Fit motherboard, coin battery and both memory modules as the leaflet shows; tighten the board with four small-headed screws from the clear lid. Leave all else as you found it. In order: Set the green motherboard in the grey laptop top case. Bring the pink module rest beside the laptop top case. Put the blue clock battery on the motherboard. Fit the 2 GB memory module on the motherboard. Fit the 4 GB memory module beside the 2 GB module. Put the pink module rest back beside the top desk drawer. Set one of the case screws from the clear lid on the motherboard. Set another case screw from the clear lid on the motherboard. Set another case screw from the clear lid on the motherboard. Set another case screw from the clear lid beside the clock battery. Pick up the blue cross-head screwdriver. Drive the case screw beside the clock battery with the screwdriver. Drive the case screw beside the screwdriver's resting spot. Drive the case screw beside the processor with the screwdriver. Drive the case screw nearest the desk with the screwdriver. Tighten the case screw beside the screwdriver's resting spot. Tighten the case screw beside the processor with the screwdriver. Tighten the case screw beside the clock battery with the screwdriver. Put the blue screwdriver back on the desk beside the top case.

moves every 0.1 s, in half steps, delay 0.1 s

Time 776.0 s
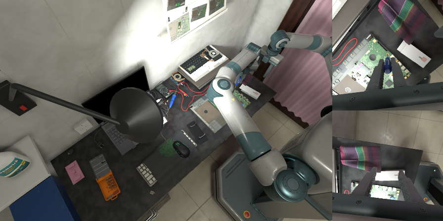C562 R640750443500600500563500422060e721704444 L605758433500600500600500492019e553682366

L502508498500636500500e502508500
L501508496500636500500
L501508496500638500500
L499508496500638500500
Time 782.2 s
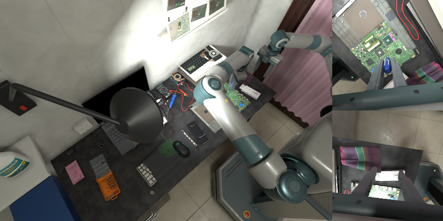C562 R640750443500600500563500422060e721704444 L590750419500600499483501599019e537665355

hold
L499504496
L499510496
L499518496
L499524496502500500500
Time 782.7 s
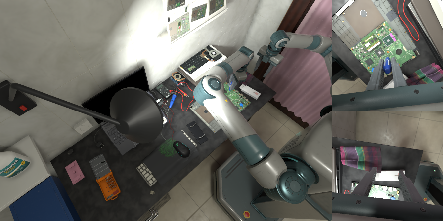C562 R640750443500600500563500422060e721704444 L590751419500600499482501598019e537665355

L499526496
L499524496
L500516498
L500508498
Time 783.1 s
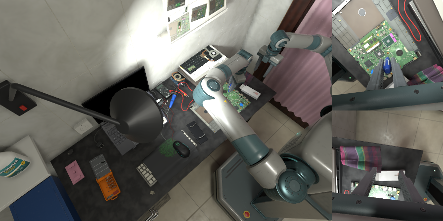C562 R640750443500600500563500422060e721704444 L590756419500600500482500598019e537668355

L500502498
hold
hold
hold
